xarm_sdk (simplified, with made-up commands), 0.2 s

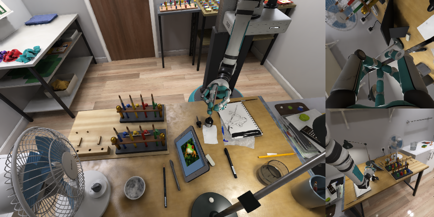R 690 -307 167, 88 -43 -17, 44 90 0, 7, tips 0 -7 131, 28 -4 148, 6 12 134, -7 12 134, -29 -6 149. Base. Camera 1112 -471 668, -65 -7 -76, -2 100 -7
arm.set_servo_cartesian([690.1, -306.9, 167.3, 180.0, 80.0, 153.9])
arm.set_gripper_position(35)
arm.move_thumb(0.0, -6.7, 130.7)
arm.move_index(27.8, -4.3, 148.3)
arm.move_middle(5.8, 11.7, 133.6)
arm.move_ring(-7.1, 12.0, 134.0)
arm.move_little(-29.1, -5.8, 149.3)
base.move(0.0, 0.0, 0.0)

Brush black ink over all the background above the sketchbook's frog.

arm.set_servo_cartesian([698.8, -305.5, 189.3, 178.0, 79.6, 152.5])
arm.set_gripper_position(0)
arm.move_thumb(0.0, -6.4, 130.8)
arm.move_index(25.6, 1.0, 146.8)
arm.move_middle(4.3, 5.9, 130.7)
arm.move_ring(-4.4, 6.5, 130.1)
arm.move_little(-25.9, 0.8, 147.3)
base.move(0.0, -0.1, 0.0)
